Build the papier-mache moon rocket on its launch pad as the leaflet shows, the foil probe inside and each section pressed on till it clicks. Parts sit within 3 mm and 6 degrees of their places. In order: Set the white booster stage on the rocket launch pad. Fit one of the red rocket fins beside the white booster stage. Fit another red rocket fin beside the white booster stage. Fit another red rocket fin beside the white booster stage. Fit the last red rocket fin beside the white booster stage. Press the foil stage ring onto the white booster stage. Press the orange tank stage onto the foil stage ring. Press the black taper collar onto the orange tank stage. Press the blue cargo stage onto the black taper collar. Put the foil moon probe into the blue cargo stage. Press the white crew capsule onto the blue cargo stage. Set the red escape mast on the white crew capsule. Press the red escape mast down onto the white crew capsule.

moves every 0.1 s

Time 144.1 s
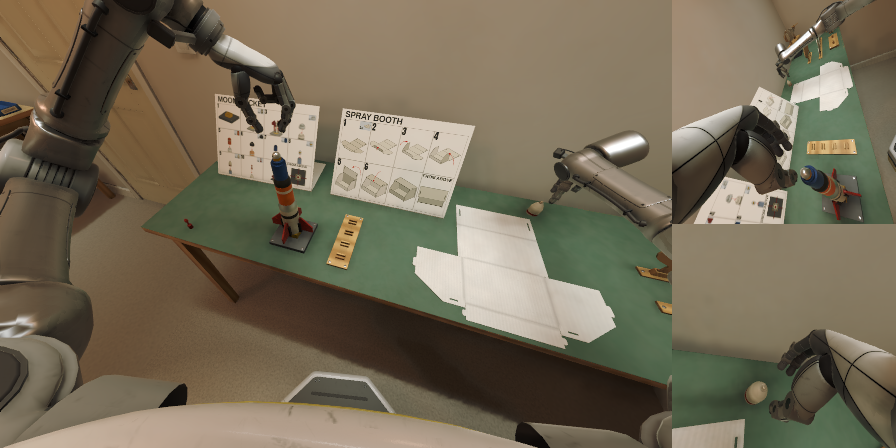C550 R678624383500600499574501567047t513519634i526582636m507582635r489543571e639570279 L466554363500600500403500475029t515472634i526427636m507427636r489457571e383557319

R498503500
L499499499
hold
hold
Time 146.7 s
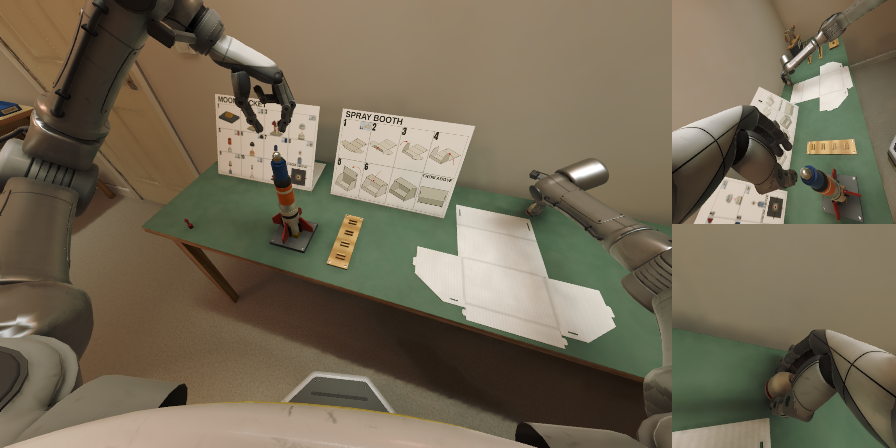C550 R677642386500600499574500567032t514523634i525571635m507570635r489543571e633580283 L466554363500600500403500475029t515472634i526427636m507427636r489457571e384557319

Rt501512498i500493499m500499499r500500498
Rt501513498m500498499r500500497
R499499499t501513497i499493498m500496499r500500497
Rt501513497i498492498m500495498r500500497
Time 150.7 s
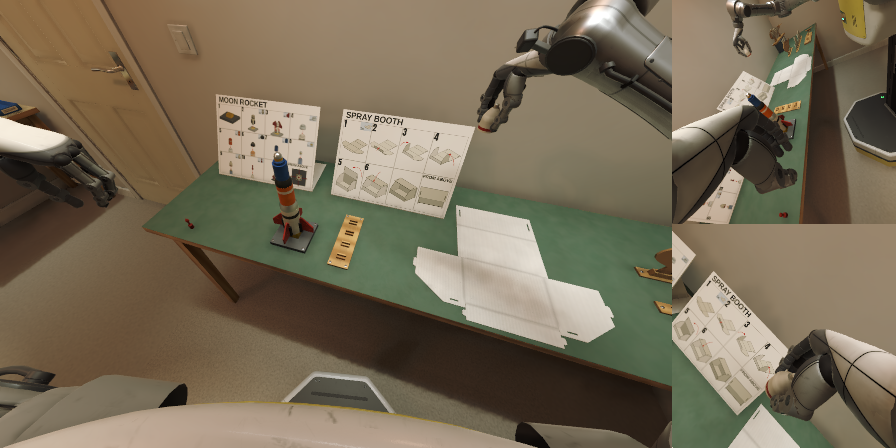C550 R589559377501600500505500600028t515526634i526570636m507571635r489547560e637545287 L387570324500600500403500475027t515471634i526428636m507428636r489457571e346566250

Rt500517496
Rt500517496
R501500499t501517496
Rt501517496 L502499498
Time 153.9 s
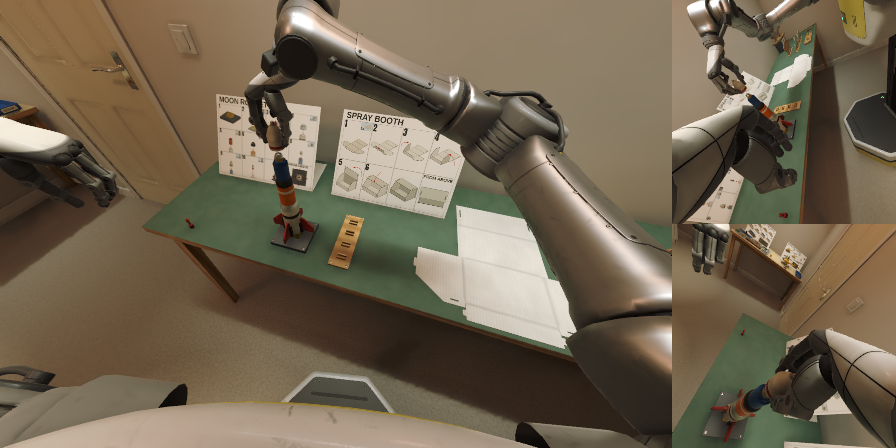C550 R466563363501600500416501555028t514526634i525570636m507571635r489547560e568544328 L388570324500600500403500475027t515471634i526428636m507428636r489457571e347566250

R500519499t500517496
R502514499t500517496
R501508499500500501500t500517496
Rt500517496m500496499
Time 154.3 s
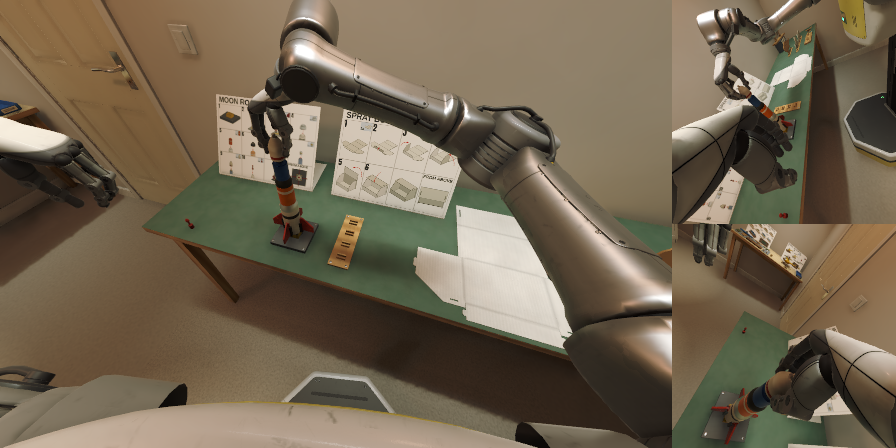C550 R466569363500600500416500555028t514526634i525570636m507571635r489547560e568549328 L388570324500600500403500475027t515471634i526428636m507428636r489457571e346566250

Rt500517496
Rt500517496
Rt500517496
Rt500516496
R502499499t500516496
R502498499t499516496
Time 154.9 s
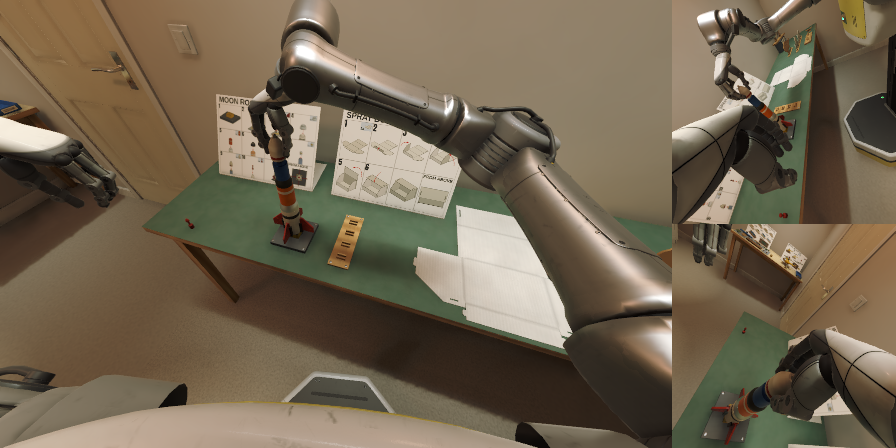C550 R466569363500600500416500555028t514526634i525570636m507571635r489547560e568549328 L388570324500600500403500475027t515471634i526428636m507428636r489457571e346566250

R502498498t499517496 L502498499
Rt499517496
Rt499517496
Rt499517496 L501499498
R501499499t499517496
R501500499501500500500t499517496
R500502500502500500500t499517496
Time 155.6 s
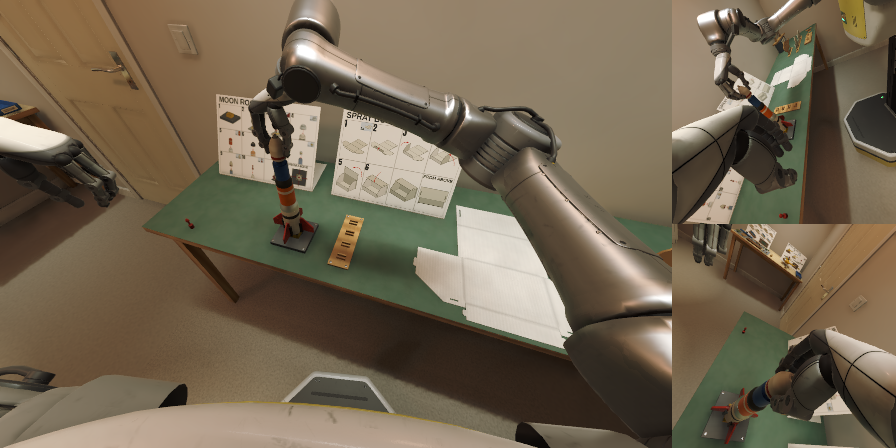C550 R467568363500600500416500555028t514526634i525570636m507571635r489547560e569549328 L388570324500600500403500475027t515471634i526428636m507428636r489457571e346566250

R500503499t499517496
R500504499t499517496
R501504499t499517496
R501504499t499517496
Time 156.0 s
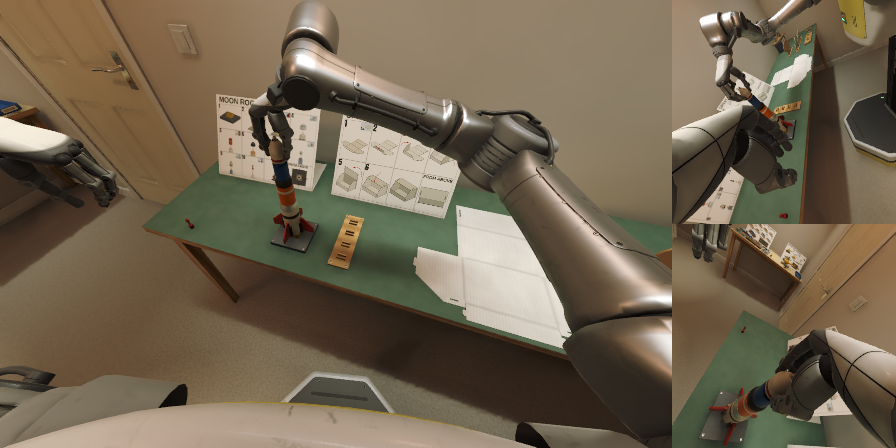C550 R466570364500600502416499555028t514526634i525570636m507571635r489547560e569550328 L388570324500600500403500475027t515471634i526428636m507428636r489457571e346566250

R502503499t499516496
R501503498t499516496
Rt499517496
R501500499t499517496
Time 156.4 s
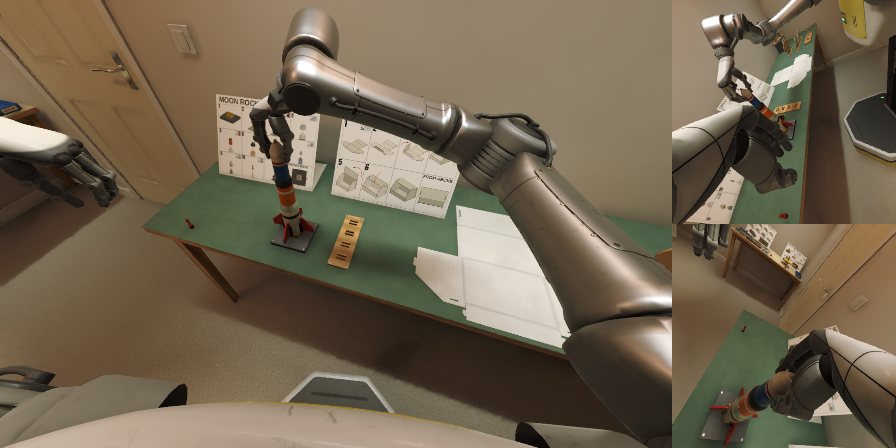C550 R466572364500600502416499555028t514526634i525570635m507571635r489547560e569551328 L388570324500600500403500475027t515471634i526428636m507428636r489457571e346566250

Rt499517496
Rt499517496
Rt499521495i498486496m500494498
R501501499t501533489i498480493m500488495r500499501
R501503498t502538486i497478491m500485494
R501505498t503539485i496476491m499484494
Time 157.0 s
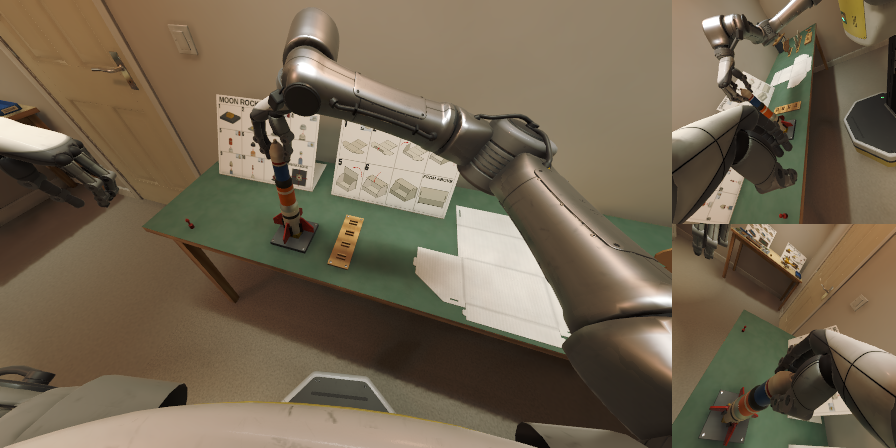C550 R466572364500600502416499555027t515526634i526569635m507570635r489546561e569552328 L388570324500600500403500475027t515471634i526428636m507428636r489457571e346566250

R501508499t503539485r500500499
R501510500t503539485
R501511500t503539485
R501511500t504539484i498478492m500482492
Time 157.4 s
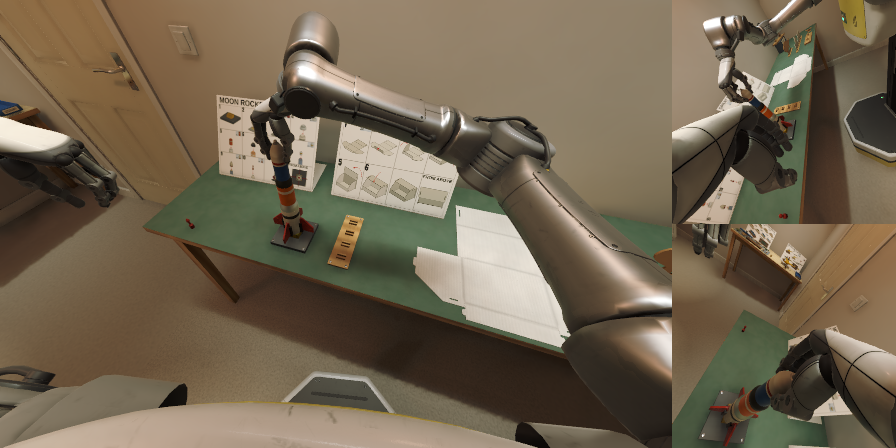C550 R466573364500600502416498555027t515527634i524570635m506570635r489546560e569552328 L388570324500600500403500475027t515471634i526428636m507428636r489457571e346566251

Rt504539484
R501506499t504539484
R501501499t504539485
Rt504539485
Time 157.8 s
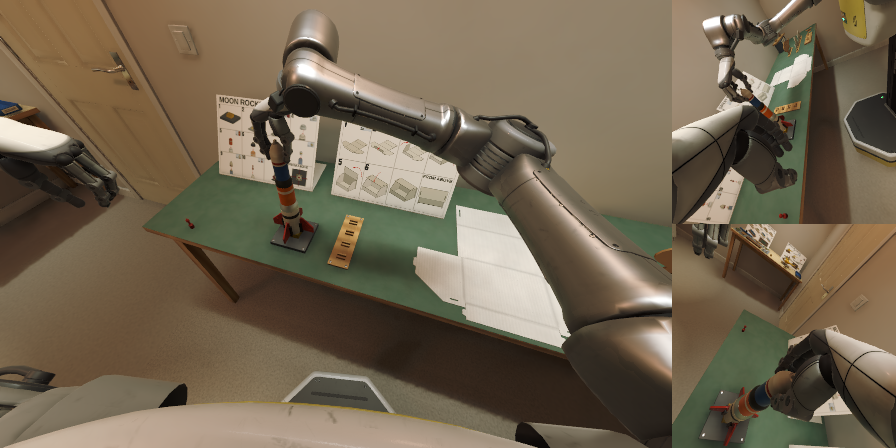C550 R466572364500600502416499555027t515526634i526569635m507570635r489546560e569552328 L388570324500600500403500475027t515471634i526428636m507428636r489457571e346566251

Rt505539484
Rt505540484
Rt505539484
Rt505539484
R501502499t505539484 Lt500501500i500497500m500501499
Rt505539484 Lt498510501i498487502m499511491
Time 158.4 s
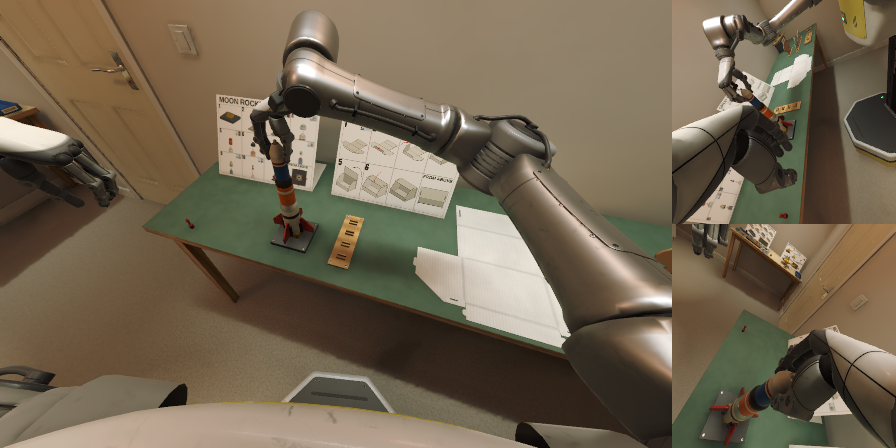C550 R466572364500600502416499555027t515527634i526569635m507570635r489546560e569552328 L388570324500600500403500475027t515471634i526428636m507428636r489457571e346566250

Rt505539484 Lt496524502i497473502m499521474
Rt505539484 Lt495531500i493470500m500521459
Rt505539484 Lt496528497i493475496m502513461
Rt505539484 Lm501505476
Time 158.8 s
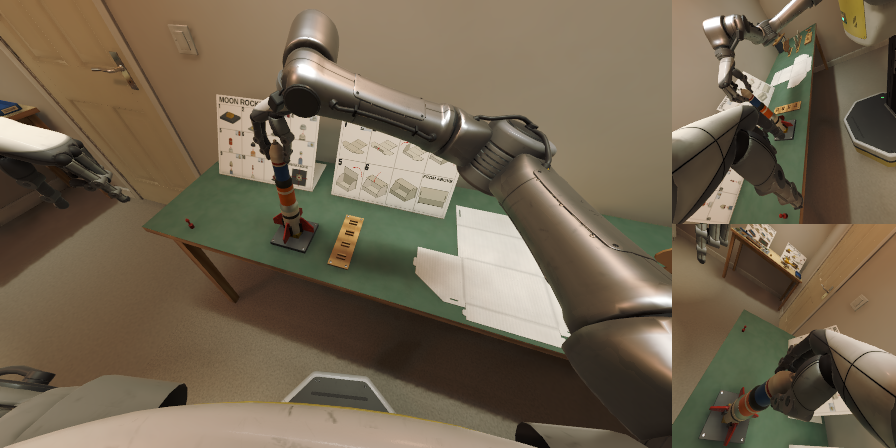C550 R466572364500600502416499555027t515527634i526569635m507570635r489546560e569552328 L388570324500600500403500475063t510503635i519394636m507453593r489457571e346566250

Rt505539484 Li497494498
Rt505539484 Lm500500495
Rt505539484 Lm500499496
Rt504534488i497481494m499485494 L501499500t500498500i500504501
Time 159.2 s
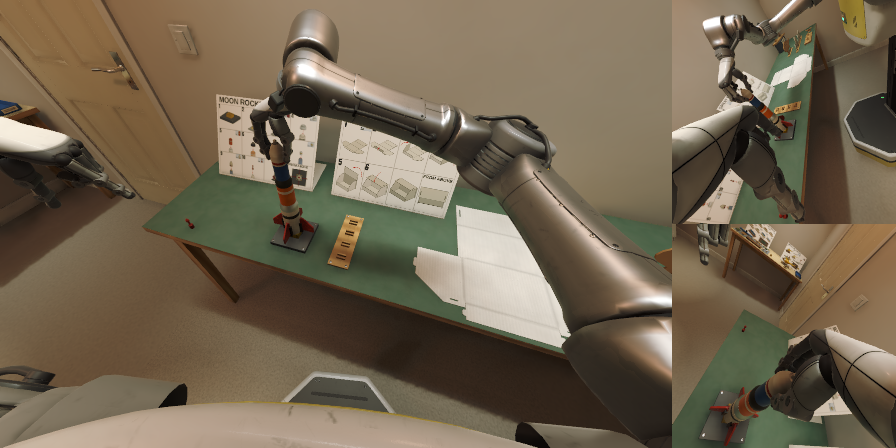C550 R466572364500600502416499555027t515527634i526569635m507570635r489546560e569552328 L388570324500600500403500475073t509510633i516388634m507454581r489457571e346566250

R501501499t501515497i499492498m499493498 L499499507t501494500i500508501
R502500499t500499500i499500500m500499500 L496499517500499500500t501491501i500510501
Ri499501500m500501500 L492500532500497500500t502490500i500510500
R501500499i500501500 L489500545500496500500t502490500i500510500
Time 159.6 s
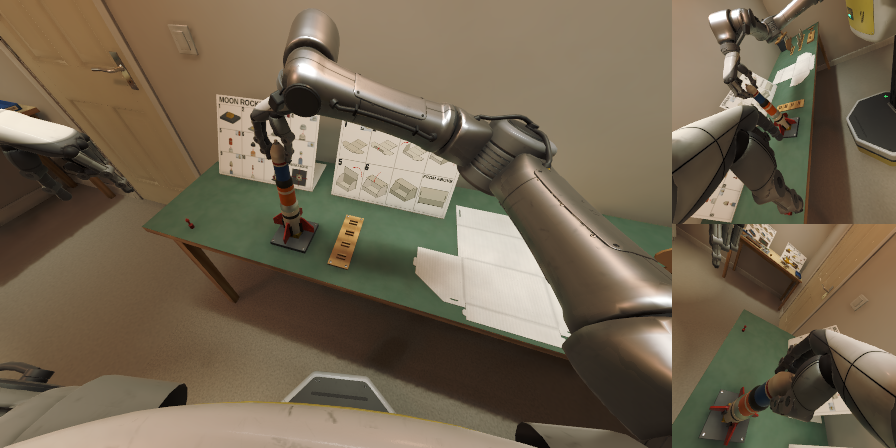C550 R466572364500600502416499555031t514524634i526570636m507570635r489546560e569552328 L386570332500600499404500473058t510500634i516399636m507453580r489457571e346562255

Rt500501500i500501500m500501500 L488505548501496500500t502490500i500510500
R501499499t500499500i500502500m500502500 L488512545502495501500t502490500i500510500
R501494499t499496499i500507499m500506499r500499502 L490525537502495501500t502489500i500510500
R501488498t499494500i500510500m500510500r500499506 L493538530501496500500t502489500i500511500
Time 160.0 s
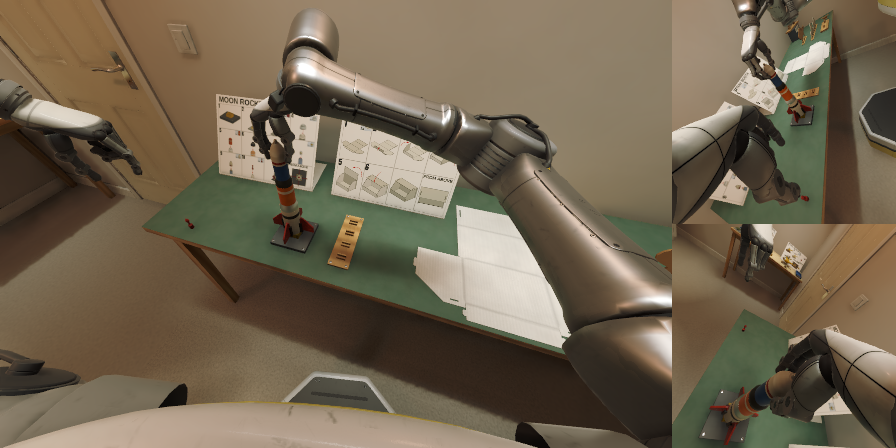C550 R466572364500600502416499555033t514523634i526573636m507573635r489546560e569551327 L381574349500600499405500468041t512489634i516411635m507453580r489457571e349558266

R501477498i500509500m500509500r500497507 L494548526501496500500t502490500i500511500
R501467499t500498500r500498507 L495551524502495501500t501492500i500511500
R501458499r500499505 L495552523502495501500t501493500i500505500
R501456498t500501500 L495551522501496501500t501493501i500505500
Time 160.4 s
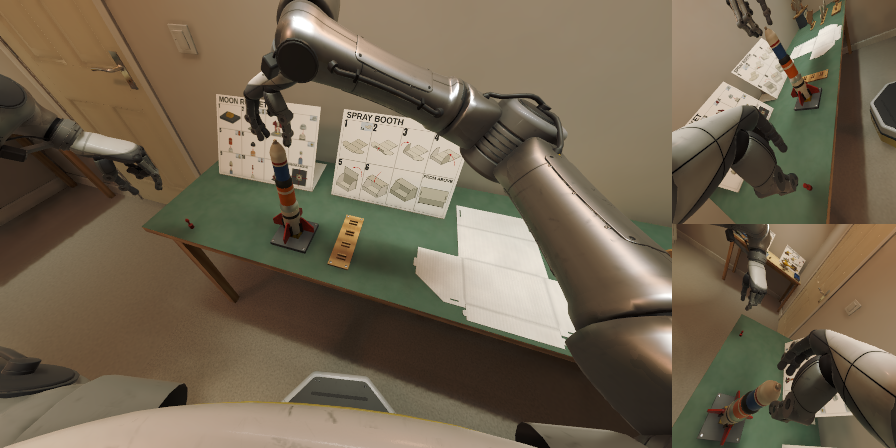C550 R466559364500600502416499555048t513518634i526583636m507583635r489543569e567543328 L378597361501600499408500461021t514476634i516425636m507453580r489457571e352569272

R501456498r500500502 L495551522501496501500t499500500i500505499
R501460499499500500500 L496551523501496501500t500501500i500501500
R501469499 L496547519501496500500t500499500i500501500
R501478499499500500500 L498542515501497500500t500497500i500501500
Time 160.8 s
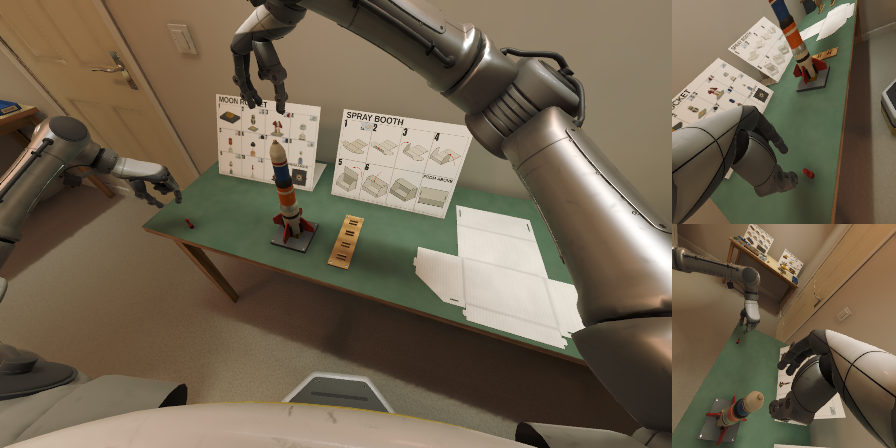C550 R466544363500600501416499555048t513519634i526583636m507583635r489543571e564533327 L376616370501600499410500457018t514475634i517427635m507453580r489457571e357580278

R501488499 L499531508502498501500t501493499i501506499m500500498r500500499
L500519503t500498500i499500500m500499500r500500501
L501509499m500500501r500500501
Li499497500
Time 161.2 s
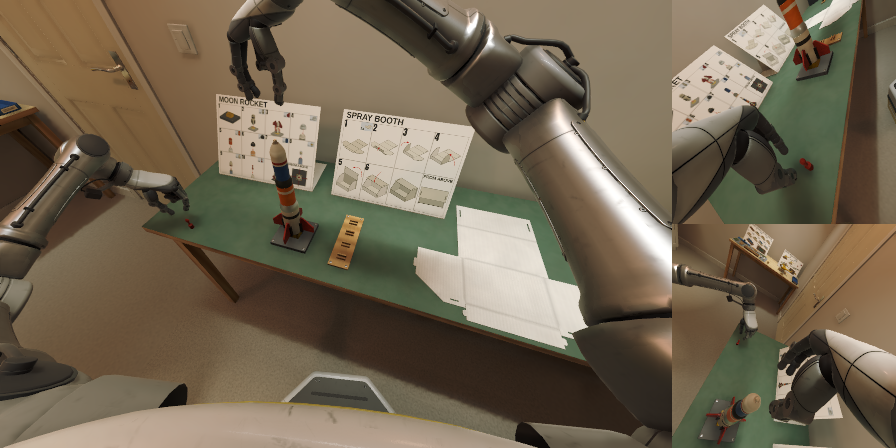C550 R466540363500600500416500555048t513519634i526583636m507583635r489543571e563531327 L375628374500600500411500455014t515471634i516429635m507453580r489457572e360584279

hold
hold
L505502497
L508507495
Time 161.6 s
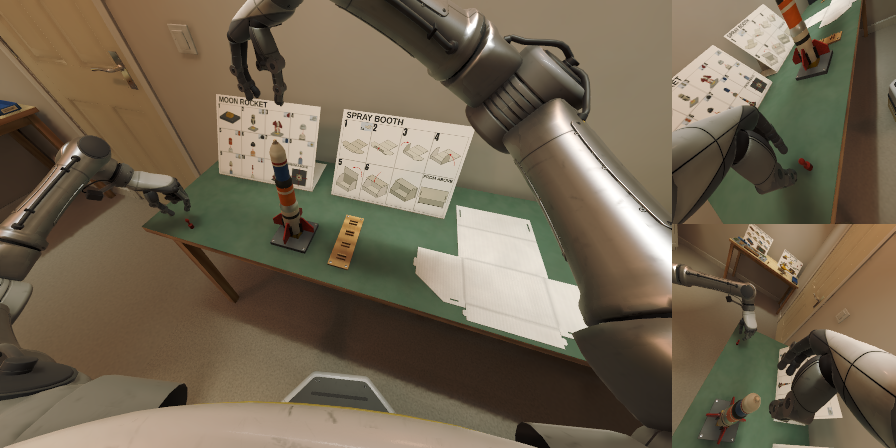C550 R466540364500600500416500555048t513519634i526583636m507583635r489543571e563531327 L376629373500600500411500455014t515471634i516428635m507453581r489457572e360585278

L508515495
L505521496
L503525498
L502523499
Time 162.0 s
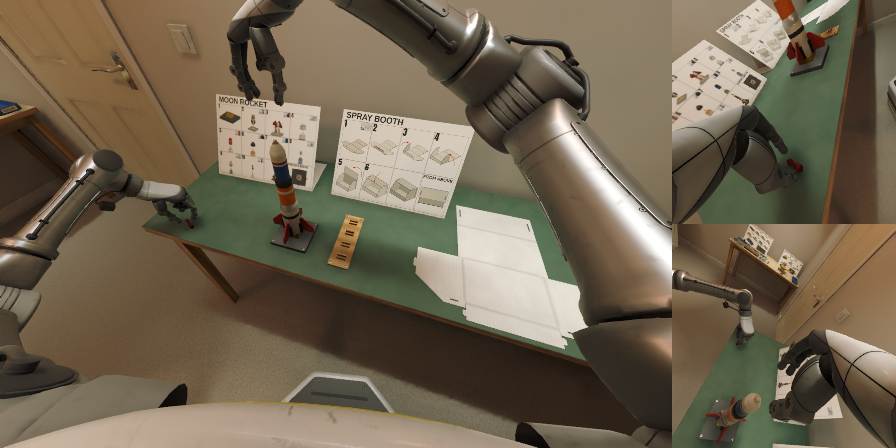C550 R466540364500600500416500555048t513519634i526583636m507583635r489543571e563531327 L378637372500600500411500455014t515471634i516428635m507453581r489457572e361589277

L501518499
L501511498
L501505498
hold
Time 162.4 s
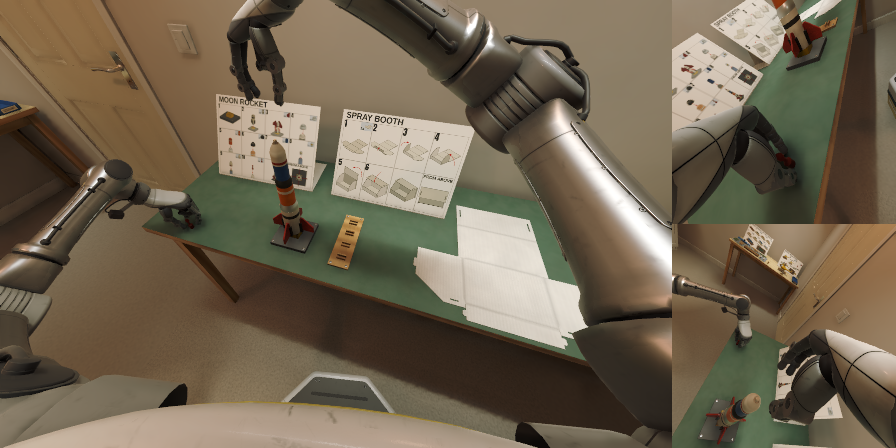C550 R466540364500600500416500555048t513519634i526583636m507583635r489543571e563531327 L378643372500600500411500455014t515471634i516428635m507453581r489457572e362592277

hold
hold
L500498500t501496500i500502500
L500499500t501494500i500503500
Li500504500
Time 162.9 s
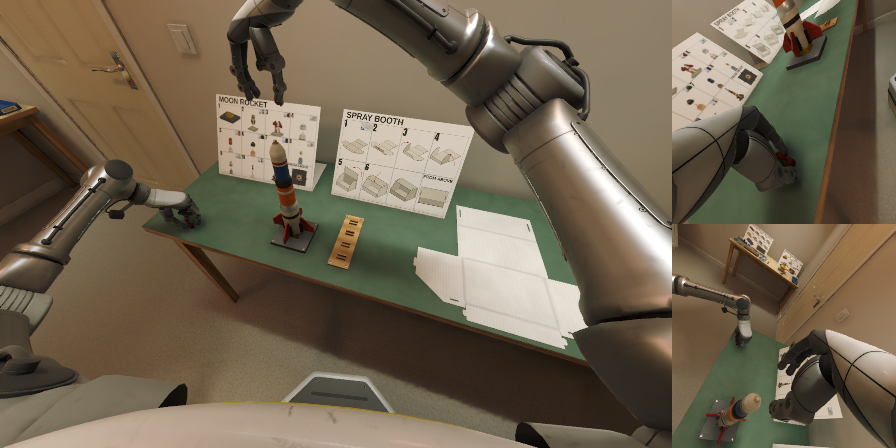C550 R466540364500600500416500555048t513519634i526583636m507583635r489543571e563531327 L378643372500600500411500455009t516467634i516430635m507453580r489457572e362592277

Lt501495500i500504500
Lt500496500i500504500
Lt501496500i501504500
Lt501496500i501504500
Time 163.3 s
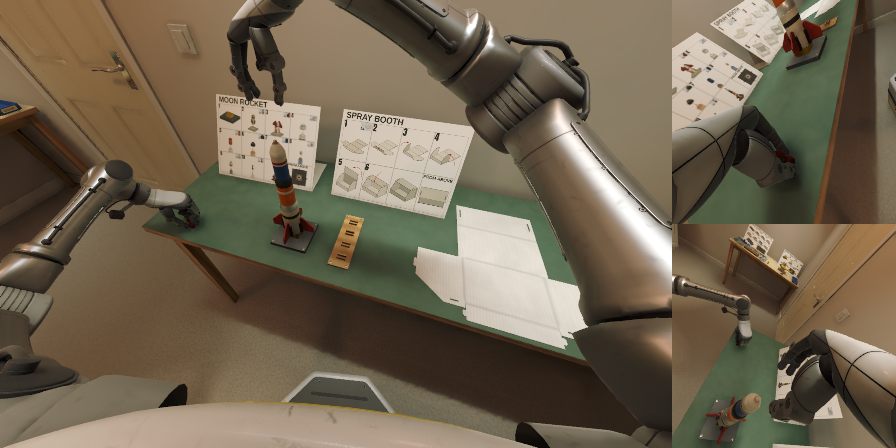C550 R466540364500600500416500555048t513519634i526583636m507583635r489543571e563531327 L378643372500600500411500455002t516462634i517434635m507453580r489457572e362592277

Li500504500
Lt500497499i500503499m500500499r500500499
Lt501493497i501507497m500500497r500500497
Lt501490497i502509497m500500496
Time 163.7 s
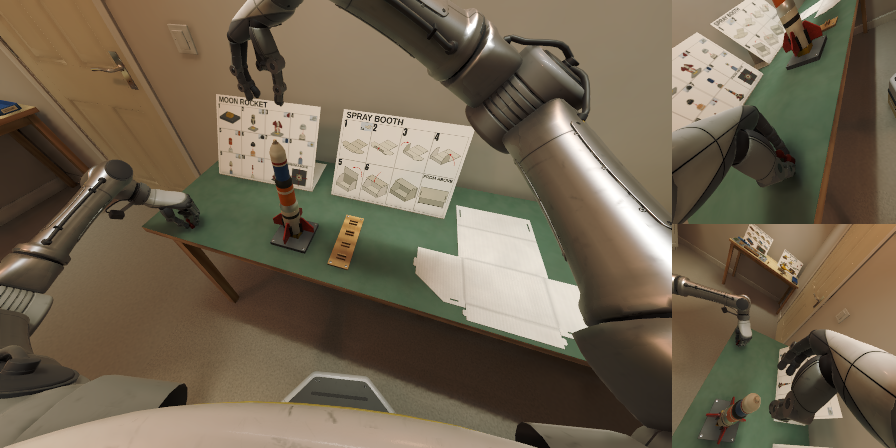C550 R466540364500600500416500555048t513519634i526583636m507583635r489543571e563531327 L378643372500600500411500455001t517462634i517436635m507453579r489457570e362592277

Lt501490497r500500497
Lt501490497m500500497r500500497
Lt501491497m500500497r500500497
R503499498t500501500i499498500m500499500 L501498499t501491497m500500497r500500497
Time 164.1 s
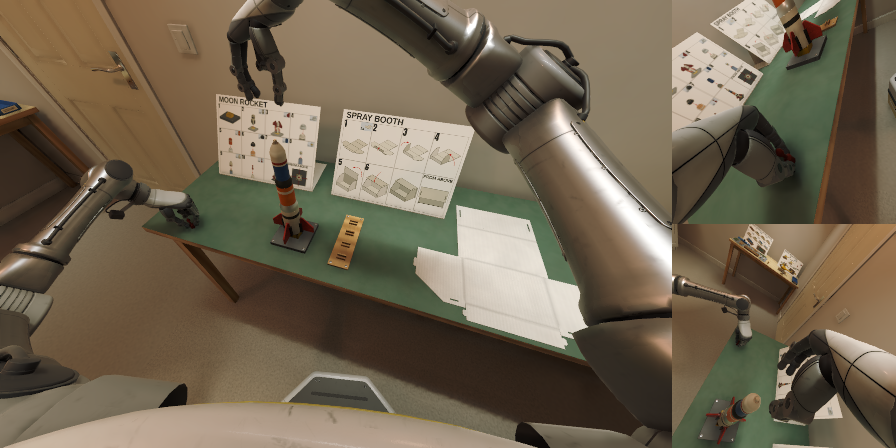C550 R466540364500600500416500555048t513519634i526583636m507583635r489543571e563531327 L378643372500600500411500455000t517460634i518435635m507453575r489457566e362592277

R510499498t500501500i499499500 L501493499t501492497i501509497m500500497r500499497
R521499497t501510499i499495499m499496499r500500499 L501487499
R536499495t500501500i500498500m500499500r500501500 L504478499t501492498m500500497r500499497
R548499494t499500500i501500500 L509469498500501500500
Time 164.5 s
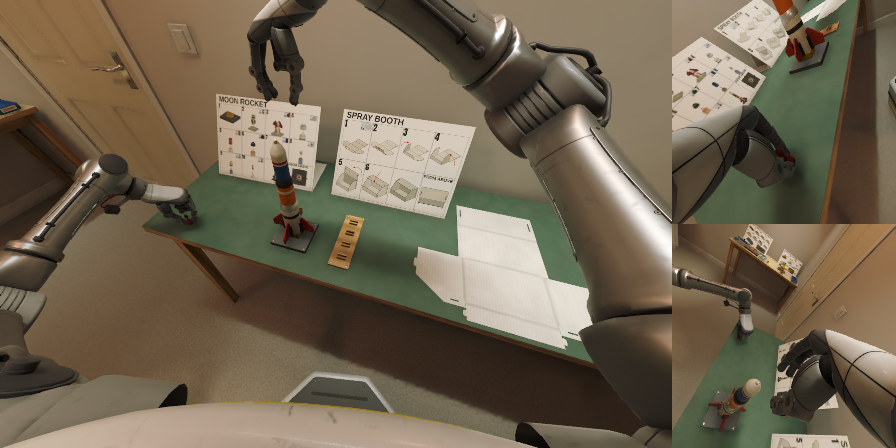C550 R477540362500600501416499555040t514524634i525579635m507580635r489544571e571532326 L379637372500600500411500455000t517461634i517436635m507453571r489455562e362590277

R555498494t500510498i500494499m500495499r500500499 L515460497500502500500t501491497m500500497r500499498
R558498494t500500501i500499500m500500501r500500501e546506490 L520454497500502500500e494481505
R558499494t500502500i500498500m500499500r500499500e546505487 L523451497500502500500t501491497m500499498r500499499
R558499494t499494501i500503501m500501501r500500501 L525451497499503500500
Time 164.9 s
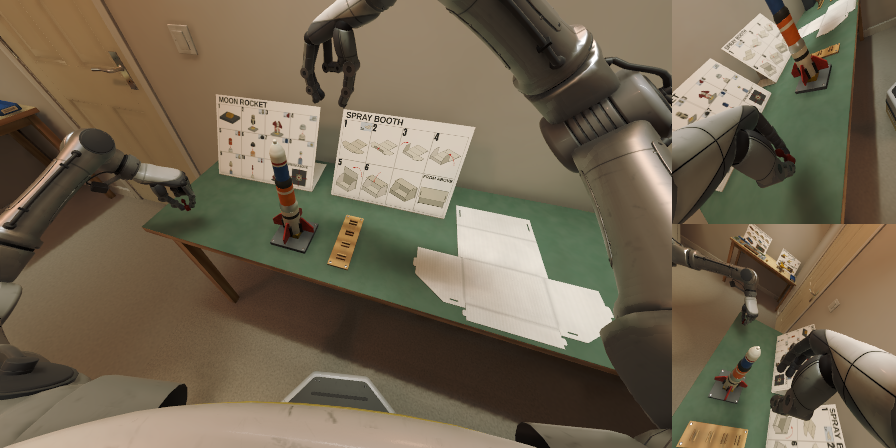C550 R501540360500600501416499555036t514526634i526577635m507579635r489543571e591535322 L387618371499600500409500458001t517461634i517436635m507452569r489454561e358583277

R559499494 L526450497499503499500
R558499494i500501500 L526450497500503499500
R558501493t500499500 L526450496500503499500
R558502493 L526450496500503500500
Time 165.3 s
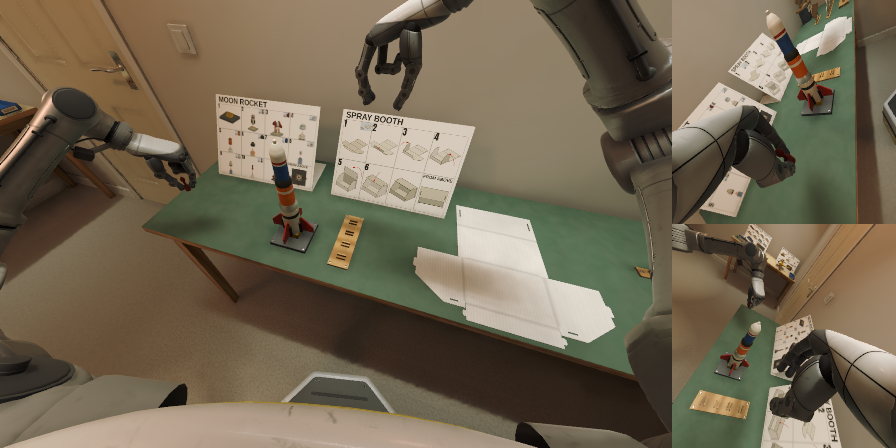C550 R525541358499600501416499555040t514523634i526578635m507579635r489544572e609539313 L397597370500600500408500462001t517461634i517436635m507452568r489454561e357575282

R558505494 L526449496500503500500
R558508494 L526450497499503499500
R557510494 L526450497499503499500
R557511494 L526450497500503499500
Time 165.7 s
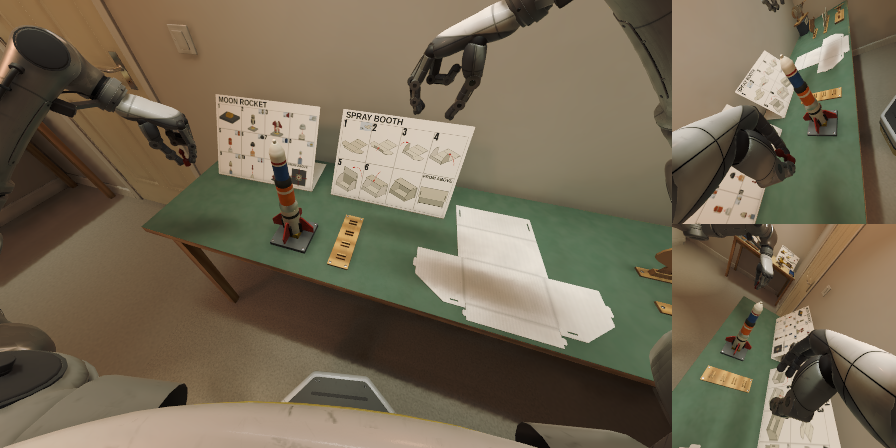C550 R549544356500600501416499555040t514523634i526578635m507579635r489544572e626544300 L408576369500600500406500466001t517461634i517436635m507452568r489454561e359566289

R557512494 L526451496500503500500
R557512494 L527451496500503500500
R557512494 L530455496500503500500
R556512494 L532460496500503499500
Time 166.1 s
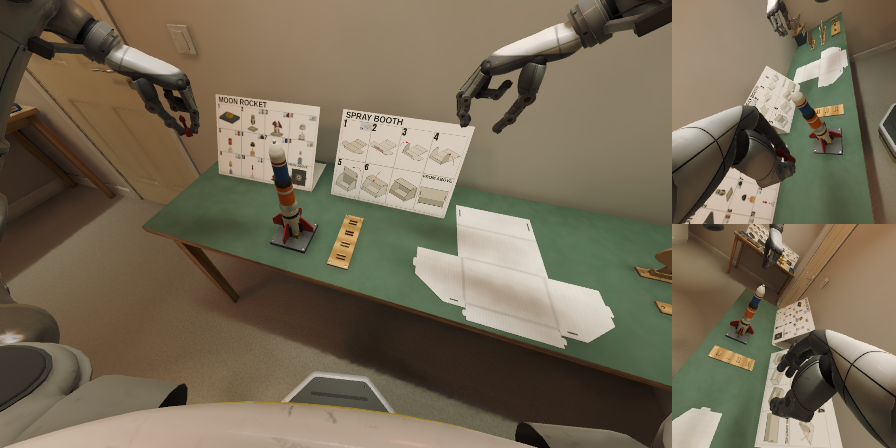C550 R573550353499600501416499555040t514523634i526578635m507579635r489544572e638548286 L420557368499600500405499470001t517461634i517436635m507452568r489454561e363557299

R554512494 L539472495500503499500
R550511495 L545483495500503500500
R539508496 L550492495500503500500
R526504497 L553497494500503499500
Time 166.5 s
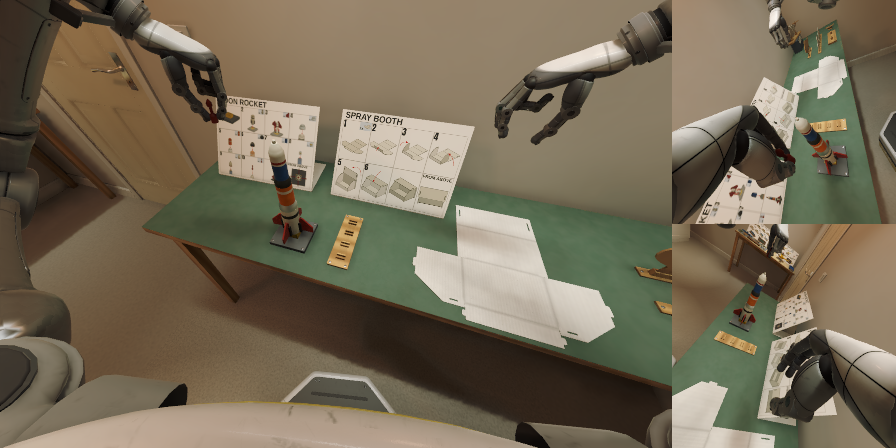C550 R591554352499600501416499555040t514523634i526578635m507579635r489544572e645550274 L439550366499600500403499474001t517461634i517436635m507452568r489454561e371553308

R513502498 L555500494500503499500
L554500494500503499500
L547502494500503499500
L538506494
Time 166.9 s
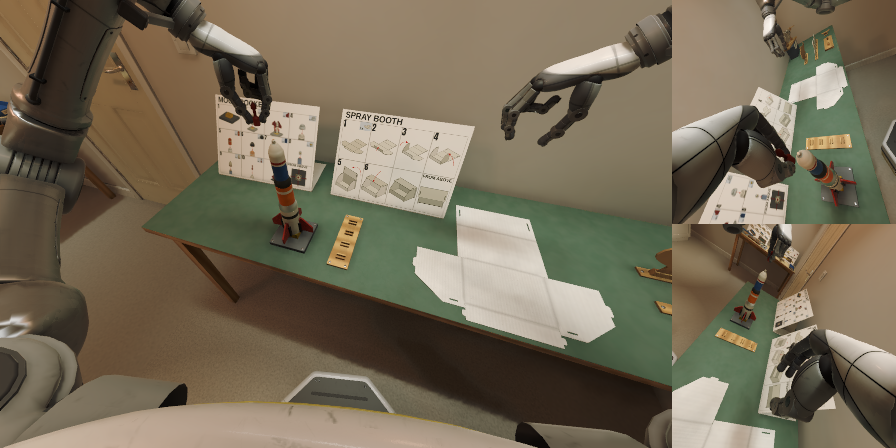C550 R593555351500600500416500555040t514523634i526578635m507579635r489544572e645550272 L461551364499600499402499479001t517461634i517436635m507452568r489454561e381554318

L524510496501501499500
L512512497501501499500
L504511498
L500508499
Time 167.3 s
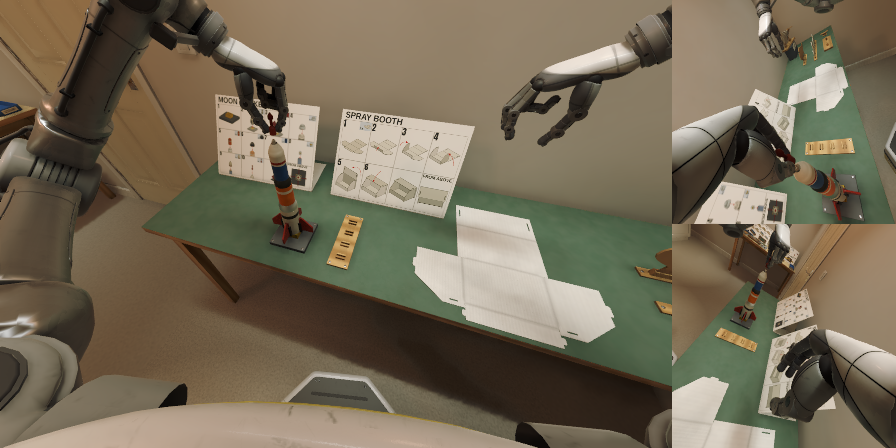C550 R593555351500600500416500555040t514523634i526578635m507579635r489544572e645550272 L466556363500600500402500479001t517461634i517436635m507452568r489454561e384557320

L499504499
L499501499
hold
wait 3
R498499499 L498500499
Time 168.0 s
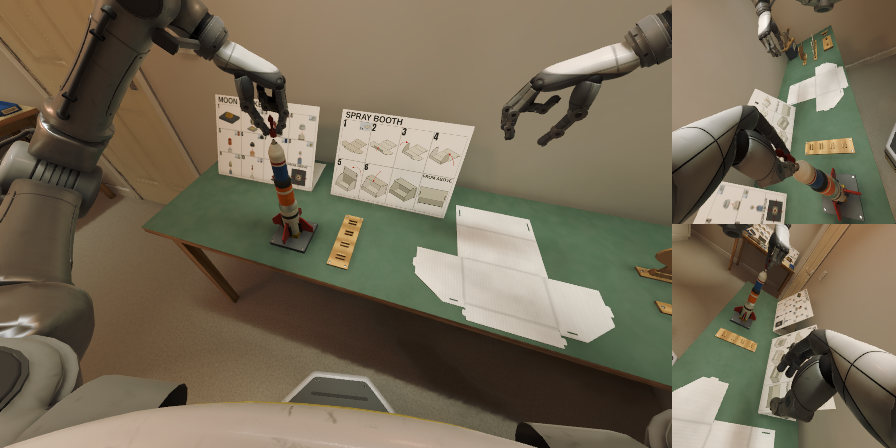C550 R593555351500600500416500555040t514523634i526578635m507579635r489544572e645550272 L466556363500600500402500479001t517461634i517436635m507452568r489454561e384558320

R497499499 L497500499
hold
hold
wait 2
L498500500500500498500
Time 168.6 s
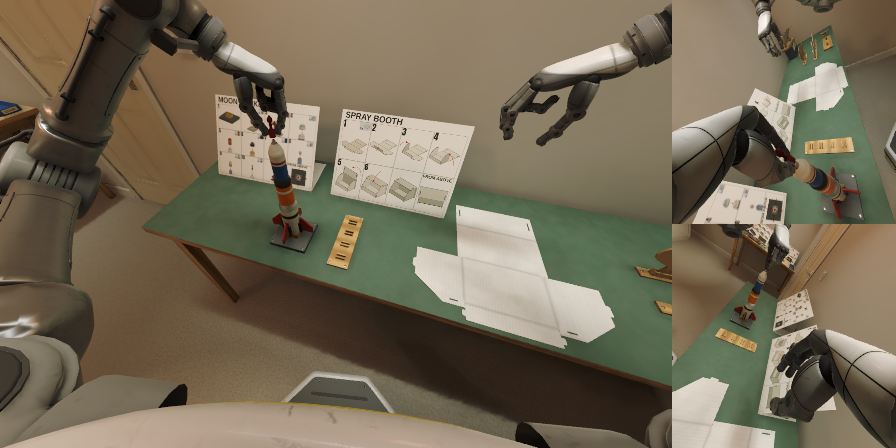C550 R593555352500600500416500555040t514523634i526578635m507579635r489544572e645550272 L466557363500600500402500479001t517461634i517436635m507452568r489454561e384558319

L496501500501500495500
L497503500501500495500
L498504499
L500504499
